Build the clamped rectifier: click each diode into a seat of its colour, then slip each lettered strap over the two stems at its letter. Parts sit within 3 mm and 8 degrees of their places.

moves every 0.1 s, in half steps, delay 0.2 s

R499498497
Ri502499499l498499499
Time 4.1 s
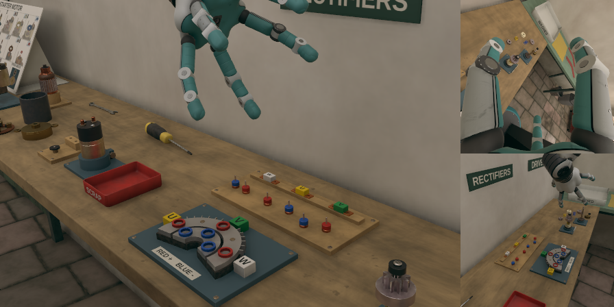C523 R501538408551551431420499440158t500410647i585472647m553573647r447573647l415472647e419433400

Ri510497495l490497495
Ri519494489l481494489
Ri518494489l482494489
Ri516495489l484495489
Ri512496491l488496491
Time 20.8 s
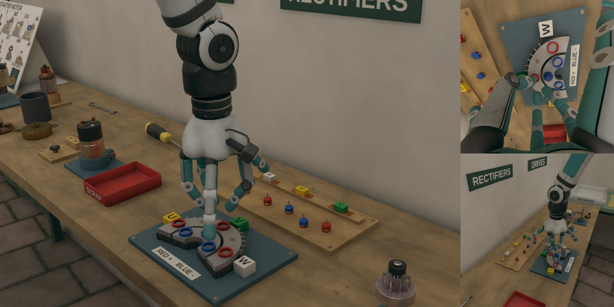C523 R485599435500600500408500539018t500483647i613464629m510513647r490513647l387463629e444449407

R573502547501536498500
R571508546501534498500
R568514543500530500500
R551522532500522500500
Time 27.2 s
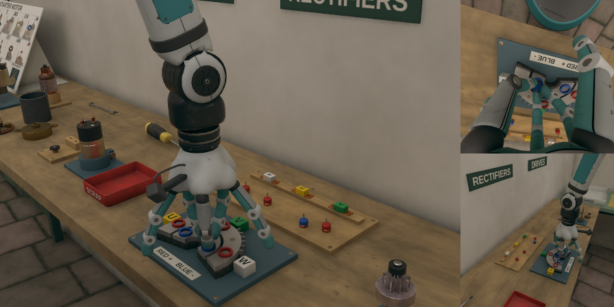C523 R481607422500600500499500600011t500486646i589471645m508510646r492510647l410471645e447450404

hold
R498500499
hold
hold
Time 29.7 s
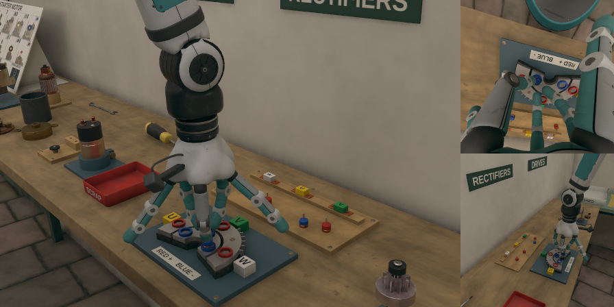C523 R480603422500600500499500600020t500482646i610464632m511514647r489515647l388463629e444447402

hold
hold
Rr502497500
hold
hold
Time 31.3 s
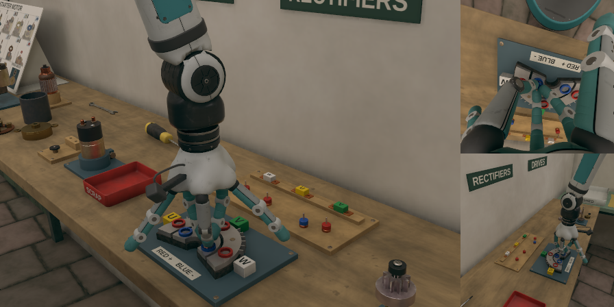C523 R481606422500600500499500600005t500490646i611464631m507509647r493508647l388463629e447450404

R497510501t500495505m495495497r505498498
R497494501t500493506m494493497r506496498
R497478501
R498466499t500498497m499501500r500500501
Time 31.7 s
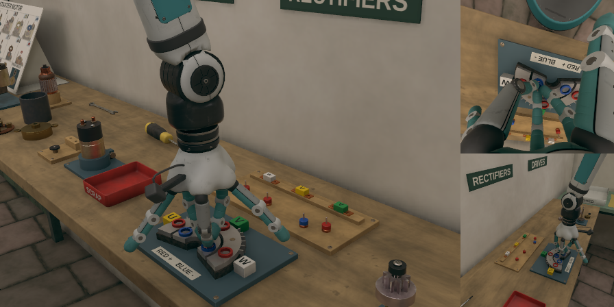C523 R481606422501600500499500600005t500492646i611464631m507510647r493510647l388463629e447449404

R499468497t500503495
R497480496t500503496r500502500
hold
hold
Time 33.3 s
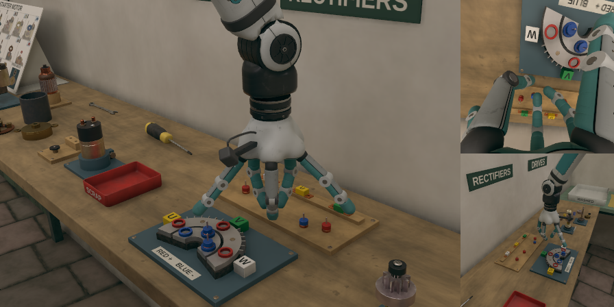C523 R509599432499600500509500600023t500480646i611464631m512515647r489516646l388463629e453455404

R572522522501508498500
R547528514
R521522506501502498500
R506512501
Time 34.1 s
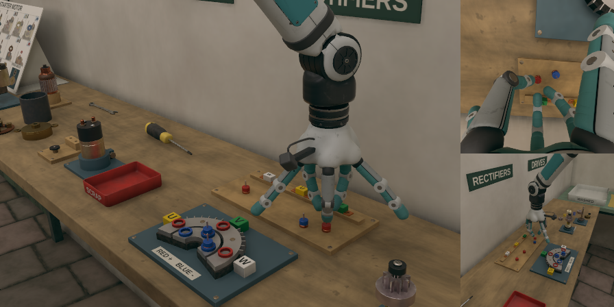C523 R529606438500600500516500599024t500480646i611464631m512515647r489516646l388463629e464471407

hold
hold
R496508498
R496518498
R498524499
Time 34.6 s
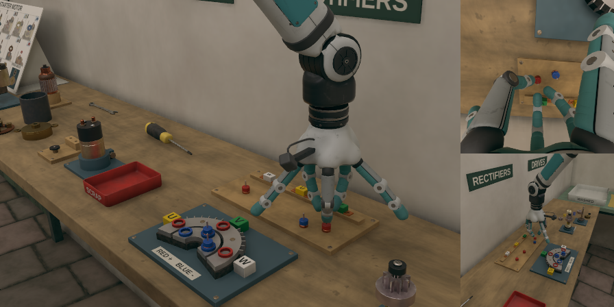C523 R529607438500600500516500599024t500480646i611464631m512515647r489516646l388463629e464471407

R501522498
R499518497
R499512497
R498504499
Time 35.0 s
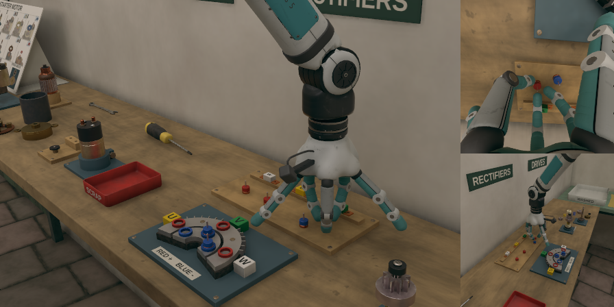C523 R529612438500600500516500599024t500480646i611464631m512515647r489516646l388463629e465474408

hold
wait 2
Rt500503500m497497499r501497500
Rt500505500m496495499r502496500
hold
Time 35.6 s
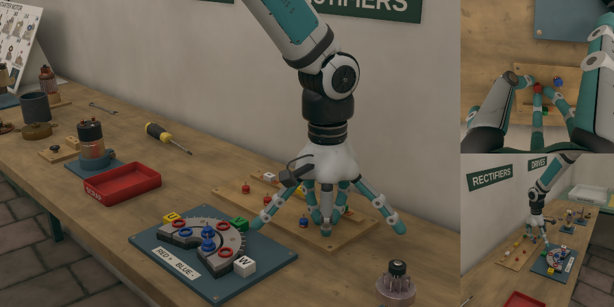C523 R529613438500600500516500599024t500480646i611464631m512515647r489516646l388463629e466476408

Rt500505500m497496500r503496500
Rt500505500m497496500r503496500
Rt500503500m497496500r503496500
Rt500502498i501499499m499498498r501498498l500500501
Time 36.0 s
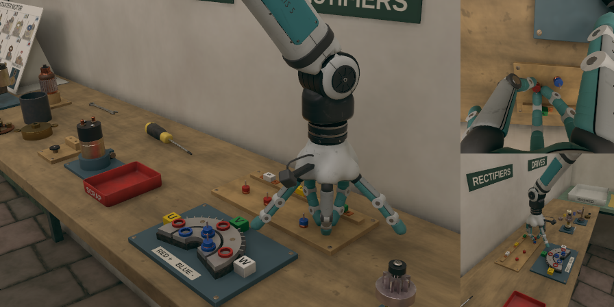C523 R529613438500600500516500599014t500485647i611464631m508511646r491513647l388463629e466476408

Rt500506496i499500501m497496496r503496496l501501502
Rt500509494i496501504m495494495r505494495l505502505
Ri493503506r504494496l506502505
R499492497i493502506l506502505
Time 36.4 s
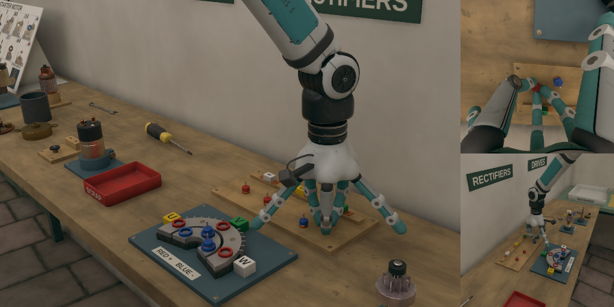C523 R529613438500600500516500599012t500485647i611464631m508510647r491512647l387463629e466476408

R499482497i494502505l506502505
R493468496500502500500i494502505l506502505
R486452493500506500500l506502505
R466446483500512500500l506502504
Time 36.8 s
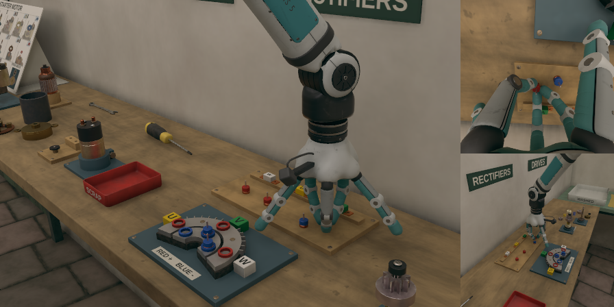C523 R529612438500600500516500599011t500487646i605466637m507510646r491512646l394466635e465475408

R444450470500522500500
R424462460500528500500
R417478457500532500500l503501502
R415490456499534502500t500508496l504501502
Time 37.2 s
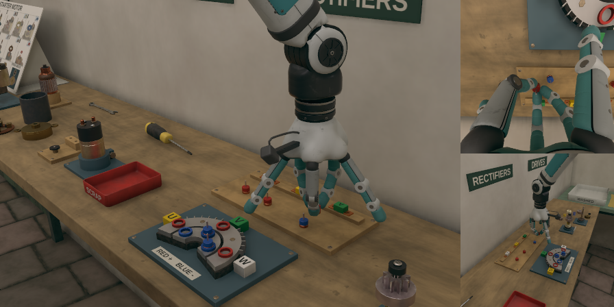C523 R524603436500600500523500597011t500487646i600468640m507510646r491511646l400468640e459463405

R415498456499534502500
R414502457500530500500
R418506459500528500500l503501501
R431508464499522502500l504501502
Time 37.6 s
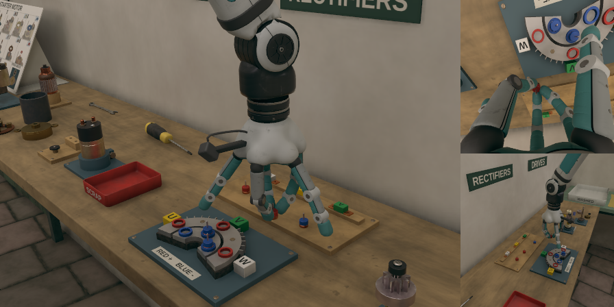C523 R503599425500600500549500587011t500487646i600468640m507510646r491511646l405469643e451452401

R451514473501514503500
R470516483502508501500l503501501
R487514491
R496506498
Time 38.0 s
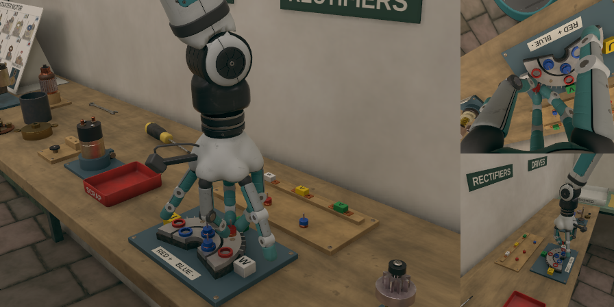C523 R490600419500600500562500579011t500487646i600468640m507510646r491511646l408470644e447447399

hold
hold
hold
hold
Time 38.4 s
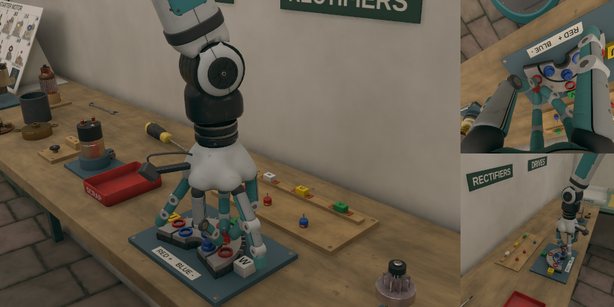C523 R487603418500600500564500577011t500487646i600468640m507510646r491511646l411471645e447448399

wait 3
R498506499
R498512499
R498514499
R498514499
R498512499
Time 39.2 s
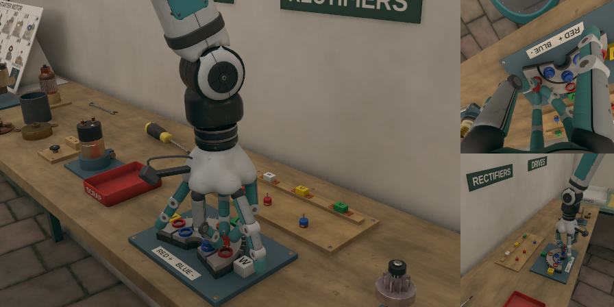C523 R487605418500600500564500577011t500487646i600468640m507510646r491511646l411471645e448449400

R501506498
R501504498
R499504497
hold
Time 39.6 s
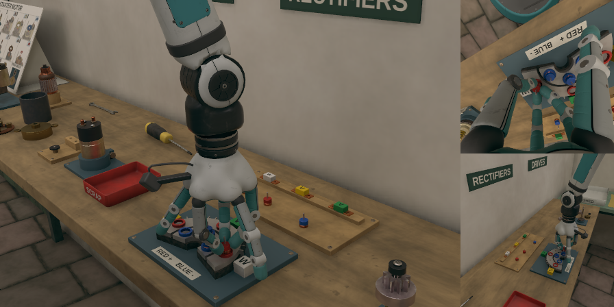C523 R487607418500600500564500577011t500487646i600468640m507510646r491511646l411471645e450451401

hold
hold
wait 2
Rt500504498m498497498r502497498
Rt500499500m500499500r500499500
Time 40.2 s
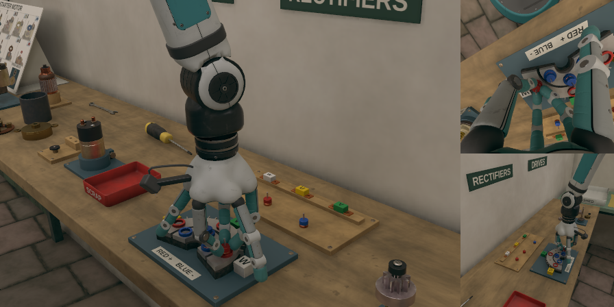C523 R487608418500600500564500577011t500487646i600468640m507510646r492511646l411471645e451451401

Rm500501500r500501500
Rm500501500r499501500
Rt500500499m500501500
Rt500499500i501500499m501502500r499501500l498500499
Rt500497500m502503500r498502500
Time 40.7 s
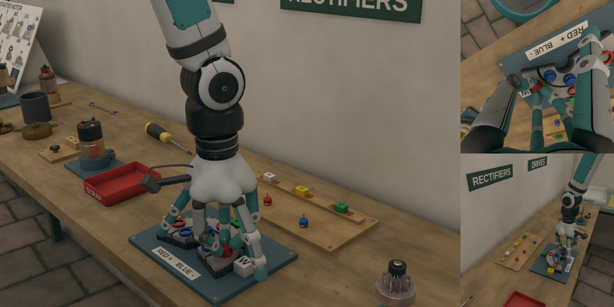C523 R487608418500600500564500577013t500485647i600468640m508510647r491512646l411471645e451451401

hold
Ri505498496r499501500l491497495
Ri508497493m501502500l485495491
R498494499i509497492
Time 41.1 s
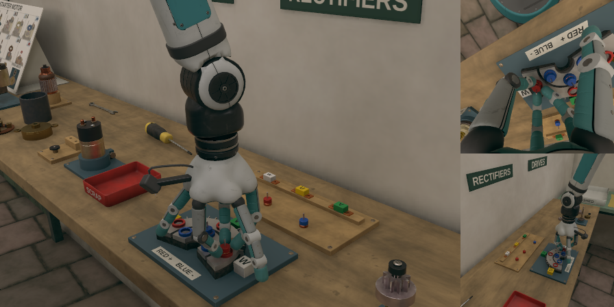C523 R487608418500600500564500577017t500483647i600468640m509513646r490514646l410471644e451451401

R498484499i508497493l490496493
R499476497l492497494
R501474498l493498495
R501480498i502500499l494498495
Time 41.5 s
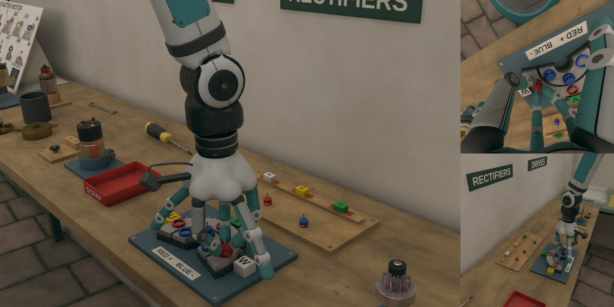C523 R487606418500600500564500577020t500482646i609465632m510515646r489515646l395466636e450450400

R499490497
hold
hold
Rt500508500m495493500r505494500l498499498
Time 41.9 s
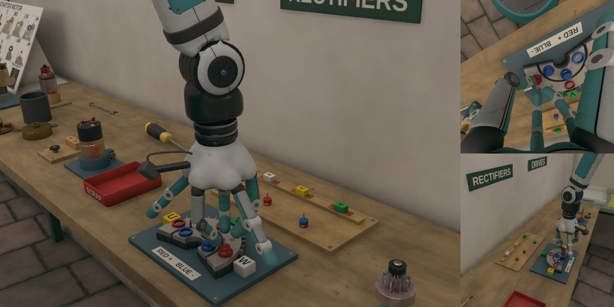C523 R487603418500600500564500577020t500482646i613463629m511515646r489515646l388464630e447448399

hold
Rm496494500
hold
Rl499500499
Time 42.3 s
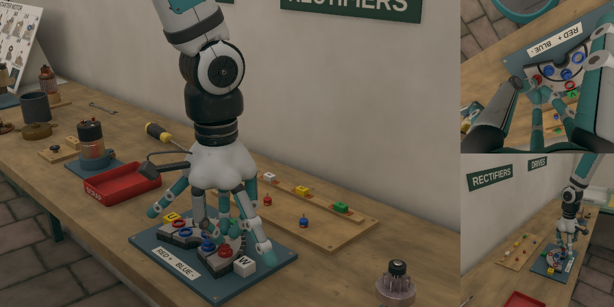C523 R487602418500600500564500577009t500489647i613464629m507510647r492510647l388463630e447448399

Rr501499500
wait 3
R499510497
R499520497
R500524500
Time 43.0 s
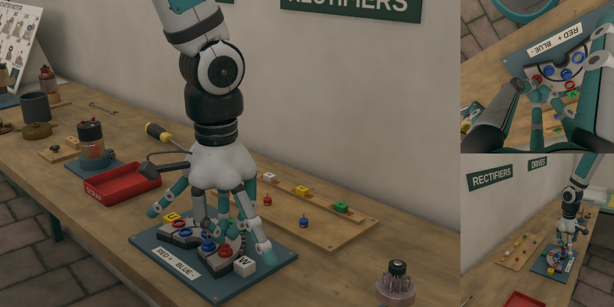C523 R487602418500600500564500577006t500490647i613464629m507509647r493509647l388464630e447448399

R500522500
R497522496r501500500
R497530496m497500499r502501500
R496530498t500500501m496500499r503502501
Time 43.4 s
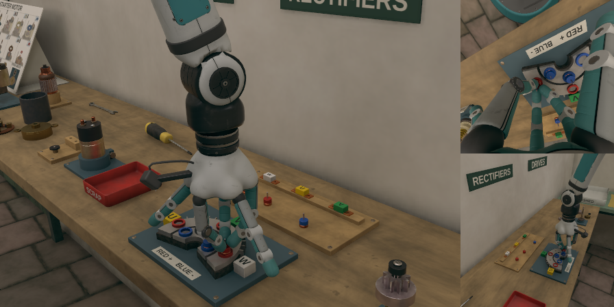C523 R487606418500600500564500577005t500490646i613464629m507508647r493507646l388464630e450450400

R496526498499500502500m494500499r503503503
R496510498t500500502m493500498
R498494499t500500503r504502503
R499478497
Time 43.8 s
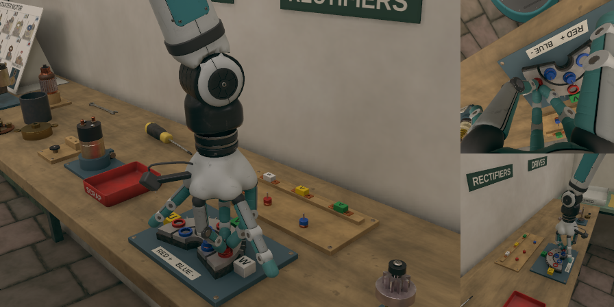C523 R487606418501600500564499577005t500490646i613464629m507508647r494508646l388464630e450451401

R499464497t500500498m500499499r501501498
R497468496r501499497
R496482498t500500498
R498492499
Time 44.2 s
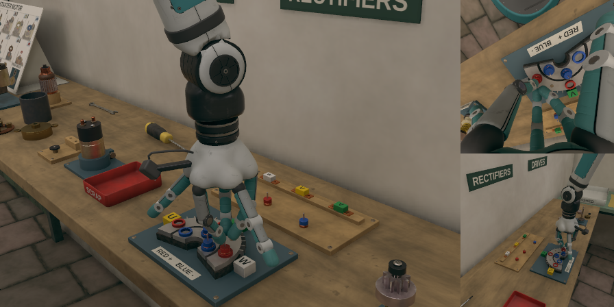C523 R487601418500600500564500577005t500491648i613464629m506509647r493509649l388464630e447448399

Rm499500500
hold
hold
R501498507t500496500m501503500r499502499
R502496519t500493500m503506500r497505499
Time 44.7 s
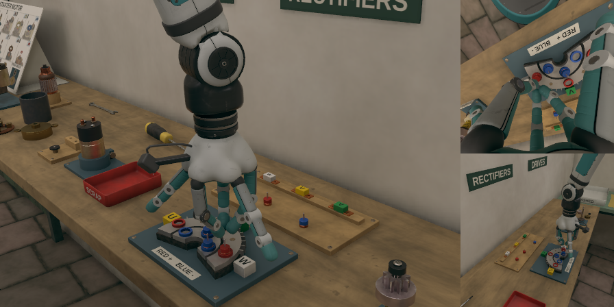C523 R487600418500600500564500577005t500490647i613464629m507508647r493509647l388464630e446446398

R506496543500504500500t500490500m505508500r496507500
R511498563500506500500t500493500
R512500584500506500500
R513498596500508500500r499502500
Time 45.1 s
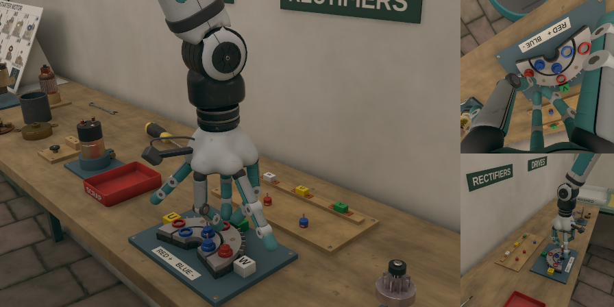C523 R488599425500600500565500576018t500482647i613464629m510514646r490513646l388464630e445447401

R515498601500510500500
R517498602503510499500
R516500599503510499500
R516500599502510501500
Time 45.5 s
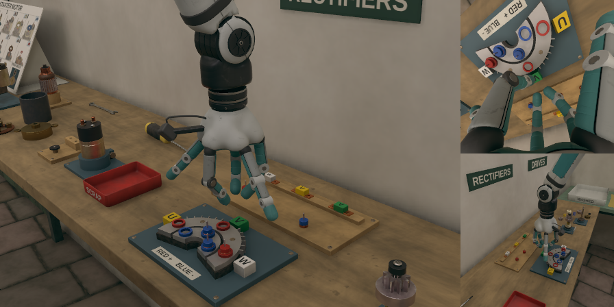C523 R492600446500600499570501572024t500480647i613464629m512516647r488516647l388464630e445452411

R515506597502508501500
R514514589501506498500
R510522565501506498500
R506526541
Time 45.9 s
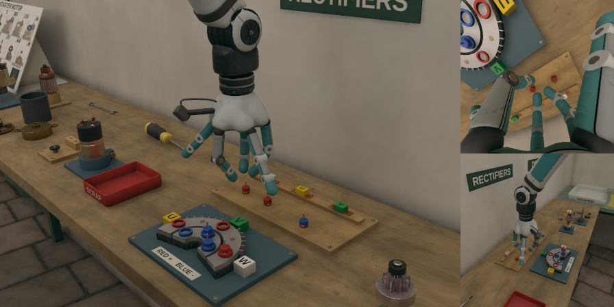C523 R495600465500600499574501567024t500480647i613464629m512516647r488516647l388464630e446460421

R503522517
R501512503
R499504497
hold
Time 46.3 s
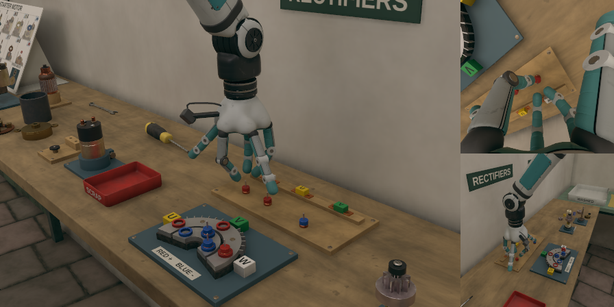C523 R497606476500600499576501565024t500480647i613464629m512516647r488516647l388464630e447468427

hold
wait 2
R501508498
R499518497
R499524497
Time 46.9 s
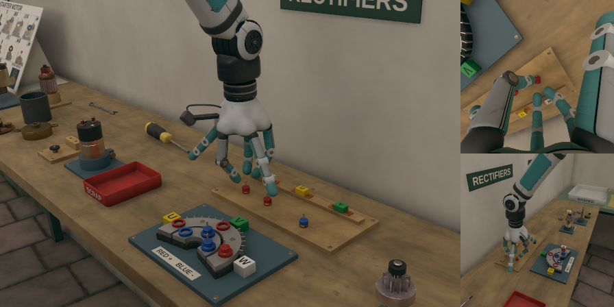C523 R497606476500600499576500565024t500480647i613464629m512516647r488516647l388464630e448468428

R499522497
R499518497
R499512497
hold
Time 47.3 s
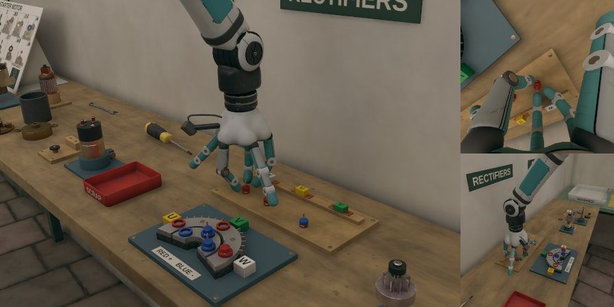C523 R497612476500600499576500565024t500480647i613464629m512516647r488516647l388464630e449471429

hold
hold
Rt500503500m498497500r502497500l499500499
Rt500505500m497496500r503496500
Rt500505500m497496500r503496500
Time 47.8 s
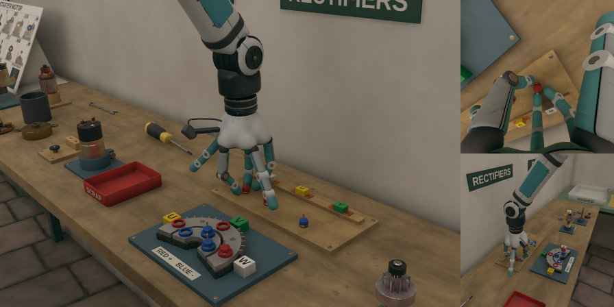C523 R496613476500600500576500565024t500480647i613464629m512516647r488516647l388464630e449472429

Rt500505500m497495500r503495500
Rt500505500m497495500r503495500l498499498
Rt500503500m497495500r503495500
Rt500503498m498497498r502497498
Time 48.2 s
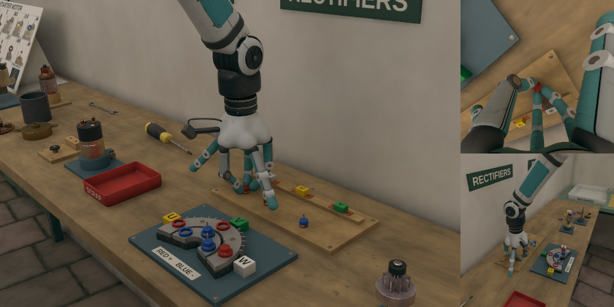C523 R497613476500600500576500565014t500486647i613464629m509512647r491512647l389464631e449472429

Rt500506496i498500502m496495496r504495496l501500501
Rt500510494i494501505m495494494r505494494l505502504
Ri493502506l508503507
R499492497t500509495i494502505
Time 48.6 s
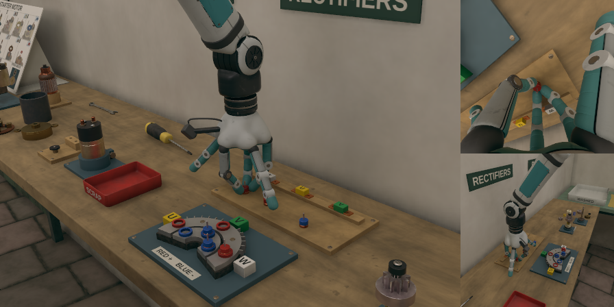C523 R496613476500600499576500565011t500486647i612464630m508511647r492510647l389464631e449472429

R499484497i494502505l506502505
R496468494500502500500i494502505l506502505
R491452487500504500500i494502505l504501503
R478446471500506500500
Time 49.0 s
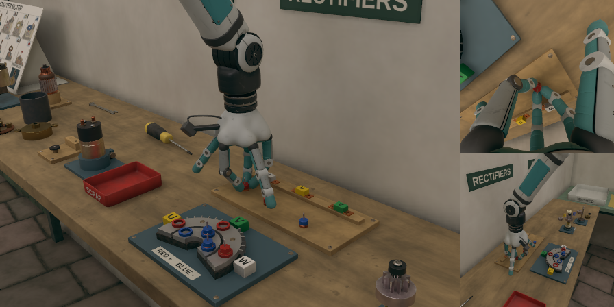C523 R496611476500600500576500565011t500487646i605466636m508511646r492511646l396467637e449471429

R462450450500510500500
R448462434500514500500
R442476427501516503500
R441490424499516502500
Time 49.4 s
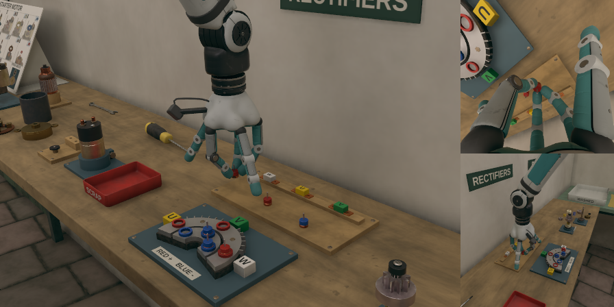C523 R490601468501600500580500560011t500487646i600468640m508511646r492511646l399467640e444461424

R440498423500518500500
R441502426500516500500
R443504430499514502500
R453508441499512502500
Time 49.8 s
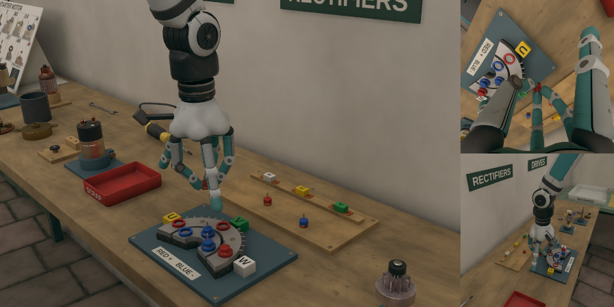C523 R477599452500600500587500550011t500487646i599468640m508511646r492511646l400467640e439450417

R466514456500508500500
R479514474
R492512489
R498506495
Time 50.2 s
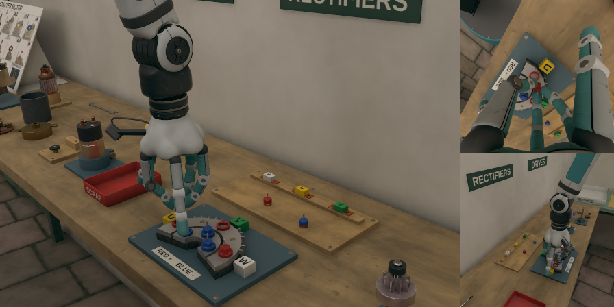C523 R468601441500600500590500543011t500487646i599468640m508511646r492511646l400467640e436446413

hold
hold
hold
hold
hold
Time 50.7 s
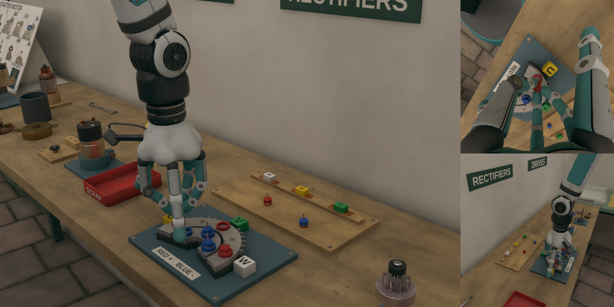C523 R468603441500600500590500543011t500487646i599468640m508511646r492511646l400467640e437447413

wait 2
R499506497
R499512497
R499516497
R499514497
R499510497
R499508497
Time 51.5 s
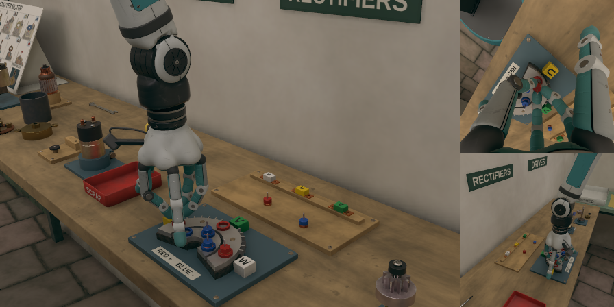C523 R468605441500600500590500543011t500487646i599468640m508511646r492511646l400467640e438448414

R499506497
hold
R501500498
hold
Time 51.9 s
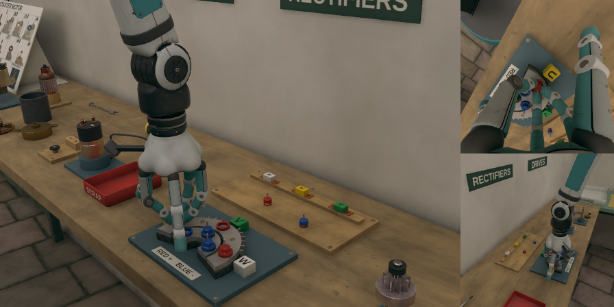C523 R468607441500600500590500543011t500487646i599468640m508511646r492511646l400467640e439450415

hold
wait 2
Rt500505497m498497498r502497498
Rt500501500m500499500r501500500
Rt500499500m500501500r500501500
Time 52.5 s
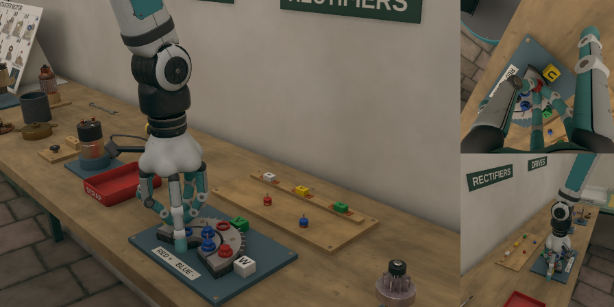C523 R468608441500600500590500543011t500487646i599468640m508511646r492511646l400467640e440450416

Rm500501500r500501500
Rt500499499m501501499r499501499
hold
Rt500497500m502502500r498502500
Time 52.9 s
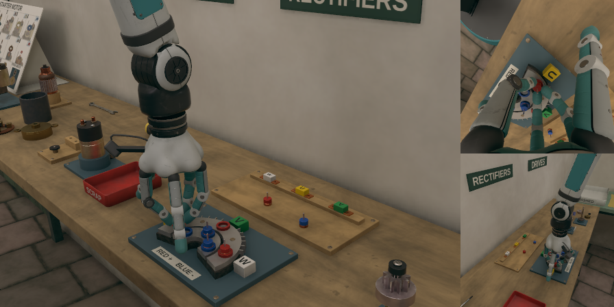C523 R468608441500600500590500543014t500485647i599468640m509512647r491512647l400467640e440450416

Rt500497500
Ri502499498l498499498
Ri507498494r499501500l494498495
R499494497i510497492l492497493
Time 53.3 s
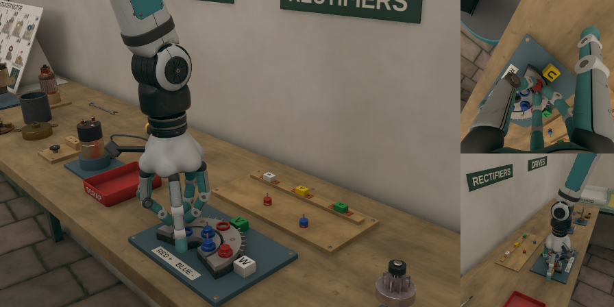C523 R468608441500600500590500543018t500483647i599468640m510514646r490513646l400467640e440450416

R499484497i510497492m500501500
R499476497i508498494r500501500l493498495
R499474497i505498496
R499480497
